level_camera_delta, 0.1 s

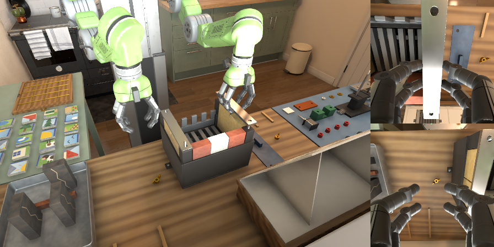R -138 394 481, 0 100 0, 92 0 39, 38, tips 18 -27 146, 18 27 146, -18 27 146, -18 -27 147. L 163 428 609, 0 100 0, 92 0 38, 26, tips 18 21 146, 18 -21 146, -18 -21 146, -18 21 146. Base. Camera 631, -1 64 77, 100 1 0

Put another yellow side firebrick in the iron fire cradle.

R500500500500500500501t500501500i500500500m500500500r500501500 L500501500500500500485t500484494i502524490m502525489r502475489 B500500500
